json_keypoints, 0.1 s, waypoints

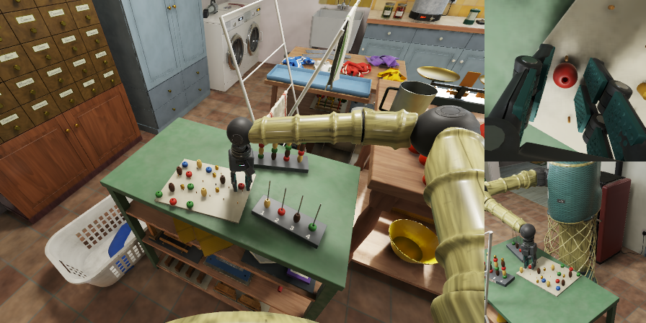R 713 4 38, 0 0 -100, -11 99 0, 33. Base. Head 0 43. Camera 134 0 679, 74 0 -68, 0 -100 0
{"arm": {"points": [712.8, 4.3, 157.6, 715.6, -22.2, 37.6, 710.0, 30.6, 37.6]}, "base": [0.0, 0.0, 0.000], "head": [0.001, 0.744]}

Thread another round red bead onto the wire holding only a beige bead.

{"arm": {"points": [711.9, 4.0, 154.4, 715.4, -22.2, 34.4, 709.7, 30.6, 34.4]}, "base": [0.8, 0.0, 0.000]}
